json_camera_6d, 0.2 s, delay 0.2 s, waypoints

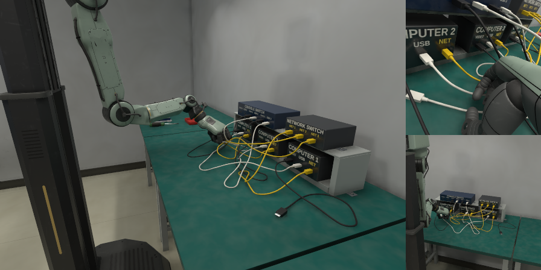R 96 43 1161, 27 82 50, 77 13 -63, 6, tips 22 38 129, 24 74 131, 8 52 89, -13 49 80. Base. Camera 1211, -2 -95 -30
{"arm": {"position": [0.096, 0.043, 1.161], "rotation": [0.585, -0.550, 0.597, 0.766, 0.132, -0.629], "gripper": 0.006, "thumb": [0.022, 0.038, 0.129], "index": [0.024, 0.074, 0.131], "middle": [0.008, 0.052, 0.089], "ring": [-0.013, 0.049, 0.080]}, "base": [0.000, 0.000, 0.000]}

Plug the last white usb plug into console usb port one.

{"arm": {"position": [0.101, 0.065, 1.173], "rotation": [0.576, -0.555, 0.600, 0.773, 0.129, -0.622], "gripper": 0.007, "thumb": [0.022, 0.037, 0.129], "index": [0.024, 0.074, 0.131], "middle": [0.008, 0.052, 0.090], "ring": [-0.013, 0.048, 0.080]}, "base": [0.000, 0.000, 0.001]}
